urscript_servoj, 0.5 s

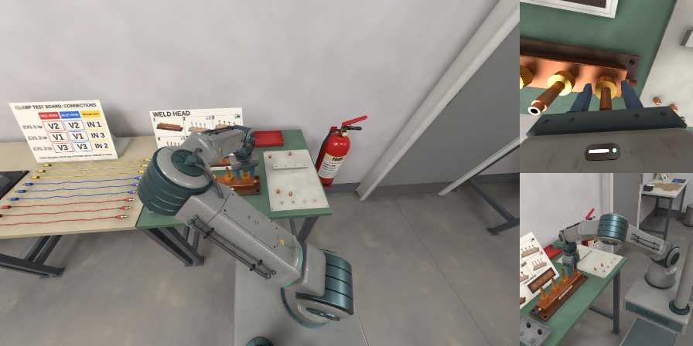R joints -72 53 -69 109 57 62 143, 500 190 72, 0 0 -100, 26 -97 0, 52. Torso joints 497. Base. Head -2 50. Camera 1 147 678, 65 -3 -76, -4 -100 0
servoj([-1.2480, 0.9215, -1.2108, 1.9077, 0.9992, 1.0840, 2.4880])
rq_move(135)
set_torso([0.497])
set_base([0.000, 0.000, 0.0000])
set_head([-0.0425, 0.8665])

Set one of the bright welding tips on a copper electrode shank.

servoj([-1.3032, 0.8289, -1.3254, 1.8481, 0.8702, 1.2010, 2.5565])
set_base([0.000, 0.000, 0.0004])
set_head([-0.0407, 0.8663])
